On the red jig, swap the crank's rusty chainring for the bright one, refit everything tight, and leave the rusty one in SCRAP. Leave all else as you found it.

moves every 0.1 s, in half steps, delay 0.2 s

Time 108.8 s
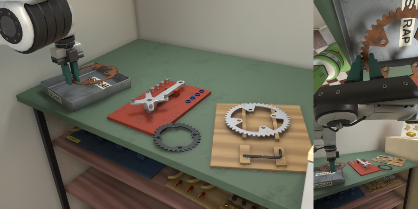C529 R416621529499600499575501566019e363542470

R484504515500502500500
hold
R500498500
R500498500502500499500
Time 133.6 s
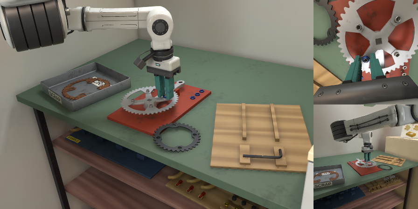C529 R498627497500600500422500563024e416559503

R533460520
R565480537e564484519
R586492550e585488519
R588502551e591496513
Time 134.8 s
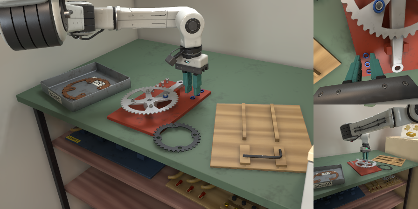C529 R520632510500600500422500563024e438561505

hold
R500510500
R502522499
R501524498
R499518498
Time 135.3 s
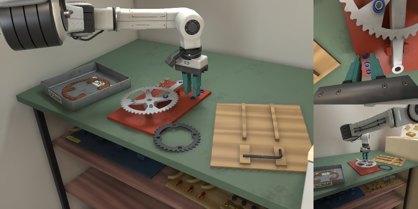C529 R520632510500600500422500563024e438562505

R500510500
hold
R500500500
R498498501500500500476
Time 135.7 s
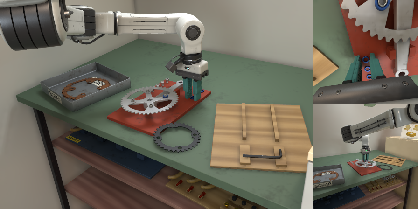C529 R520637510500600500422500562024e439564505

hold
hold
hold
hold
hold
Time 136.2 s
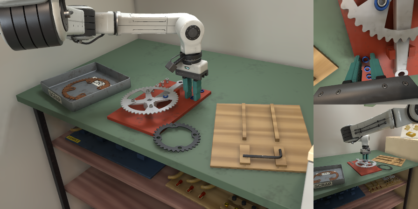C529 R520637510500600500422500562024e438564505

hold
hold
R500482500
R499460498e500474508
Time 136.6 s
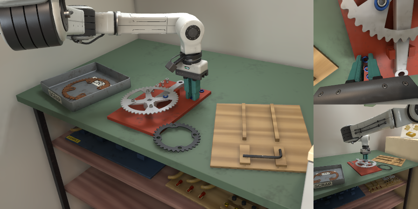C529 R520636510500600500422500563016e438564505

R499436498e497460511
R496426495
R480432483
R459450468
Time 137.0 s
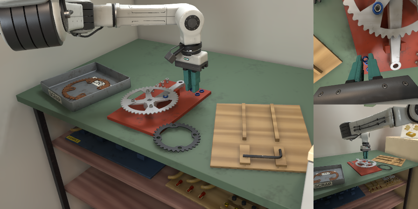C529 R520627510500600500422500563016e438560506

R438474452
R426492438e429498492
R420500434e426498488
R420500434e427502484
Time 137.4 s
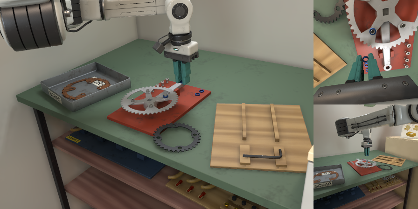C529 R510618502500600500422500562016e429555506

R421500436e430502481
R426500440
R442500452
R461500466
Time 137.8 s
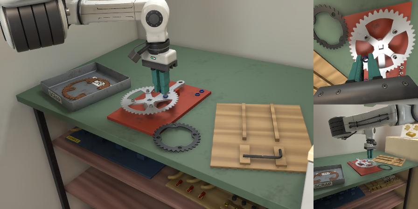C529 R495618490500600501422500563016e414555503

R480500483
hold
hold
R500500500
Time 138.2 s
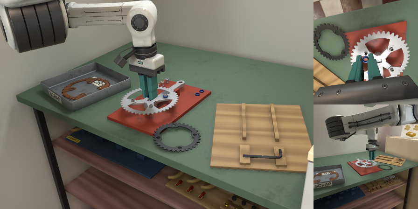C529 R486618483500600500422500563016e405556500

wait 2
R500516500
R500532500
R500532500
R500520500
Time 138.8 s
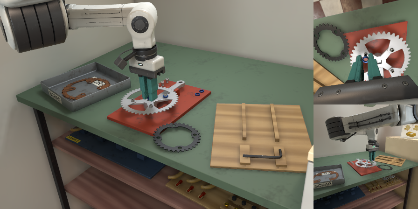C529 R486621483500600500422500562016e405557500

R500514500
R499510498
hold
hold
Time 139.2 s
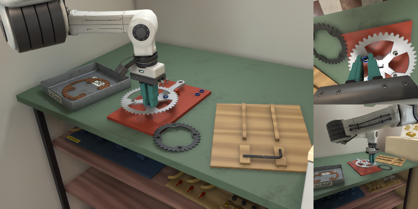C529 R486625483500600500422500563016e405560499

hold
R501502502
R501500502
R499500502
hold
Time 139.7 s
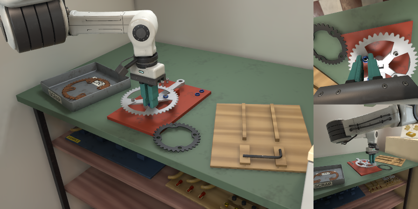C529 R486625483500600500422500563016e405560499

R498502499
hold
R499500498
R501500498
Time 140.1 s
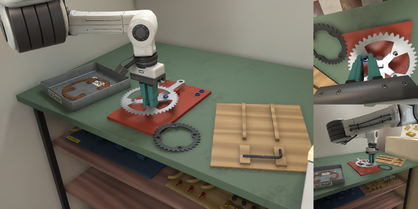C529 R486625483500600500422500562016e405560499

hold
R502502499
R501500502
hold
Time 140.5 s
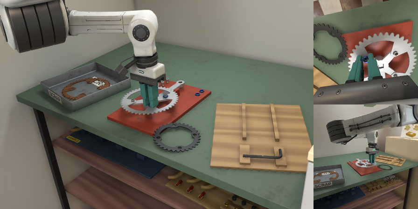C529 R486625483500600500422500562016e405560499

hold
R498500501
R498502501
R499502498
hold
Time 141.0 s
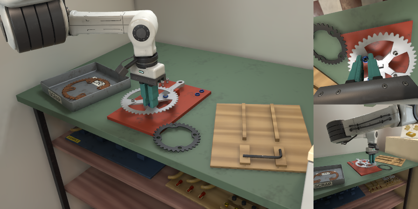C529 R486625483500600500422500562016e405560499

hold
hold
R500504500
R500506500500500500510
R500504500500500500508
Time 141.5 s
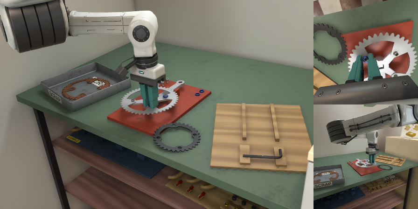C529 R486626483500600500422500563016e405560499

hold
R500500500
hold
hold
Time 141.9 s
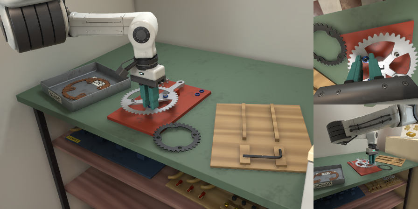C529 R486626483500600500422500563023e405561499

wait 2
R500478500
R505460503
R525462522e528470517
R550478544
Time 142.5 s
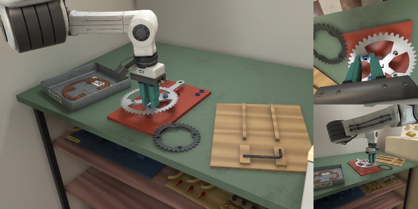C529 R486625483500600500422500562024e405560499

R568490561
R577496569
R579500571
R580500572e578490517
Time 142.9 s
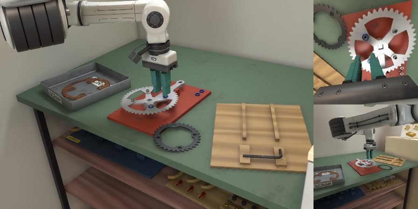C529 R495619491500600500422500563024e414556503

R580500572
R580500572
R577502571
R574506566e580494502
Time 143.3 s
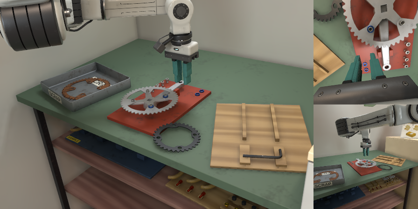C529 R514619508500600499422500563024e430555507

R554528549
R532552530
R512560513
R504548505
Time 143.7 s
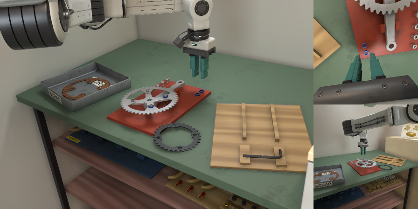C529 R527622519500600499422500563024e446555507

R500526500
R500510500
hold
hold
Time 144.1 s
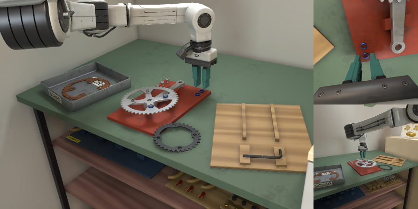C529 R529632521500600500422500563024e449561505

R498510499
R498520501
R500524500
R500518500
R499512498
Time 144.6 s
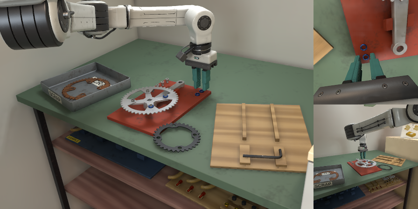C529 R529634521500600500422500563024e449562505

hold
R500500500
R500498500502502499476
hold
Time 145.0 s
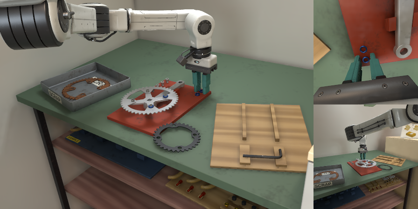C529 R529637521500600500422500563024e449564504

R500498500500500500500
R500500500
hold
hold
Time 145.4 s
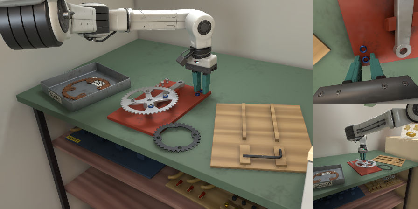C529 R529637521500600501422500563021e449563504

hold
hold
R500480500e497484505
R500458500e498472509
R498432499e493464510
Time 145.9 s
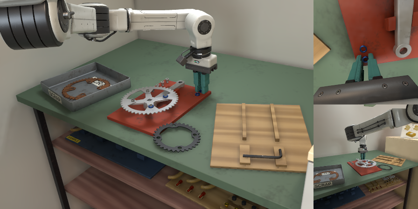C529 R529636521500600500422500563016e449563504

R491420496e484460511
R466432491e464466511
R441456484e435478507
R416480477e411490501
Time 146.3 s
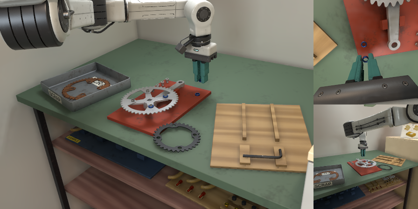C529 R528624521500600501422500563016e447556506

R400492473
R393500471
R395500470
R400500471e399500475
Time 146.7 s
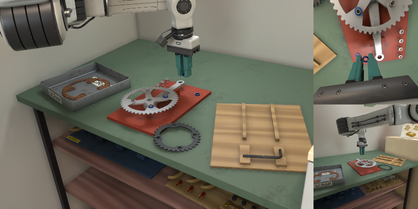C529 R512618516500600501422500563016e430553507

R405500474e409494473
R423500479
R447500484
R472500491
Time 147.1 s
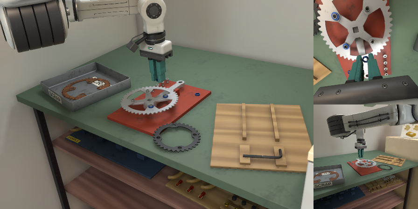C529 R493618511501600501422500563016e408554502

hold
R500500500
hold
hold
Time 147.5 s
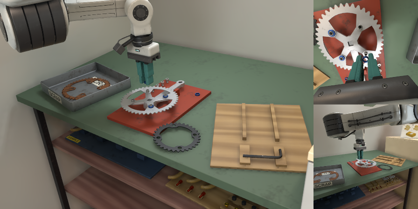C529 R483618509500600500422500563016e401554499

hold
R500516500
R501530502
R501530502
R500520500
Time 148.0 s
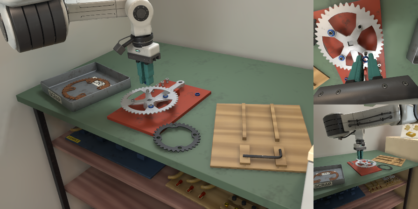C529 R483619509500600500422500563016e401555499

R499514498
R500510500
R500506500
hold
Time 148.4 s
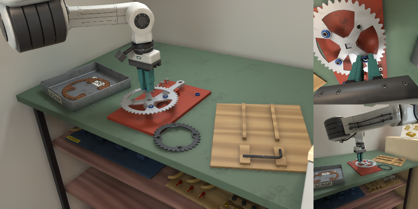C529 R483624509500600500422500563016e402558498

hold
R500502500
R501500502
hold
R498500501
R498500499
hold
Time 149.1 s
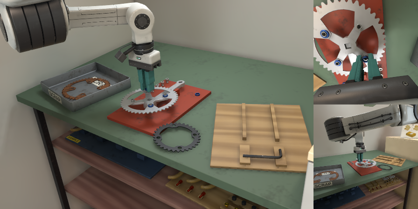C529 R483625509500600500422500563016e402558498

R499500498
R501500498
R504500499
hold
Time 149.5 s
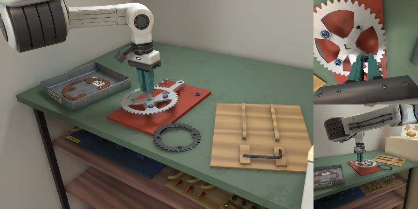C529 R483625509500600500422500563016e401558498

R501498502
R499498502
hold
R500500500
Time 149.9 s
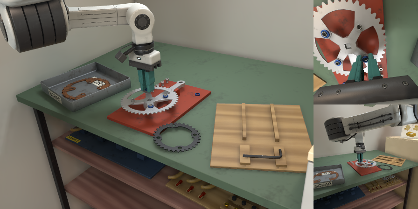C529 R483625509500600500422500563016e402558498

R499502498
R499504498
hold
R500500500
hold
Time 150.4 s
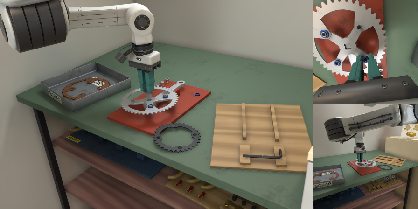C529 R483625509500600500422500563016e402558498

hold
R500502500
R500506500500500500510
R500506500500500500508
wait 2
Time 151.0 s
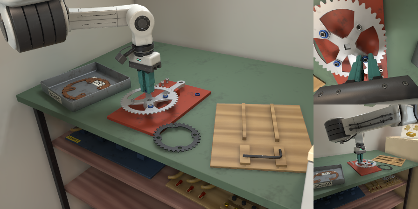C529 R483626509500600500422500563016e402559498

hold
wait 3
R499480498e499482504
R504462501
R531462506
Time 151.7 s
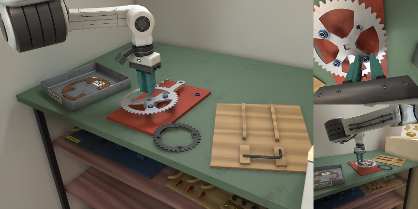C529 R483626509500600500422500563024e402559498

R559474510
R583488513
R594496514e594498529
R598500515e599496525
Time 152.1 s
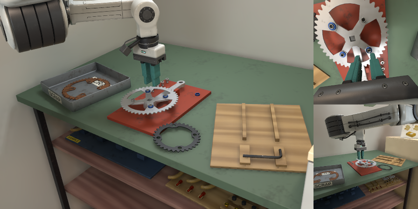C529 R490620510500600500422500563024e407555501

R599500517e601498518
R597502517e597502511
R590508515e589504505
R565532510e568516499
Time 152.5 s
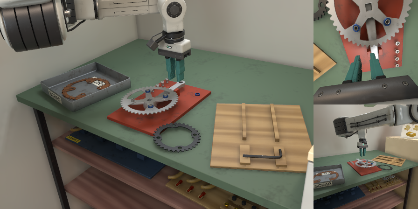C529 R510619513500600500422500563024e428555506

R537552504e536526494
R513556502
R502544501
R498526501
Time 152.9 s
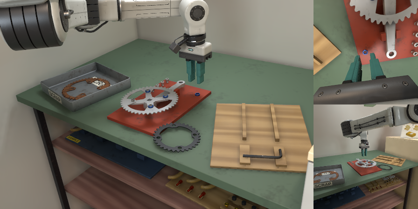C529 R524625515500600500422500563024e443558506

hold
hold
hold
R500510500
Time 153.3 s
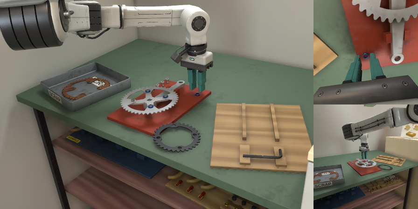C529 R525632515500600500422500563024e443561505

R500522500
R500524500
R500518500
R499510498
